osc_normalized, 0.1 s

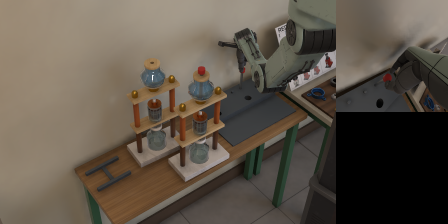R 598 -448 170, 1 0 -100, 39 -92 1, 14, tips 20 33 149, 21 80 150, 8 52 85, -13 50 74. Base. Camera -410 994 1509, 53 -51 -68, -71 -71 -2

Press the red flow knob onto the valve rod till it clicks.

[0.000, 0.000, 0.000, 0.000, 0.000, 0.000, 0.74, 0.000, 0.000, 0.000, 0.000, 0.000, 0.000, 0.000, -0.011, 0.003, 0.000, 0.000, 0.000, 0.000, 0.000, 0.000]
